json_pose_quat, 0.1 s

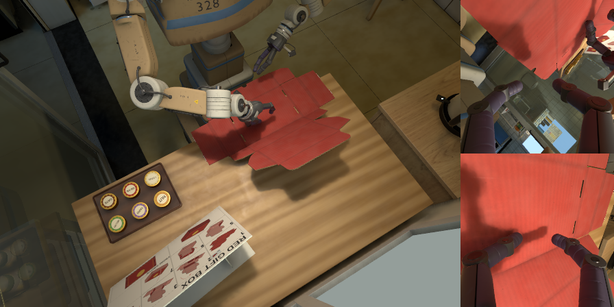R 418 -18 837, 1 57 -82, 1 82 57, 39, tips 0 -28 146, 0 27 147. L 236 61 843, 29 -82 -50, 70 -18 70, 40, tips 0 29 146, 0 -28 146. Base. Camera 801 -361 1808, -31 16 -94, 48 88 -1
{"right": {"position": [0.418, -0.018, 0.837], "rotation": [0.003, 0.009, 0.954, 0.301], "gripper": 0.039, "thumb": [0.000, -0.028, 0.146], "index": [0.000, 0.027, 0.147]}, "left": {"position": [0.236, 0.061, 0.843], "rotation": [0.495, 0.764, 0.407, -0.075], "gripper": 0.040, "thumb": [0.000, 0.029, 0.146], "index": [0.000, -0.028, 0.146]}, "base": [0.000, 0.000, 0.000]}

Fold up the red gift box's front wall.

{"right": {"position": [0.418, -0.018, 0.824], "rotation": [0.002, 0.008, 0.954, 0.301]}, "left": {"position": [0.241, 0.062, 0.812], "rotation": [0.496, 0.770, 0.395, -0.068]}, "base": [0.000, 0.000, 0.001]}
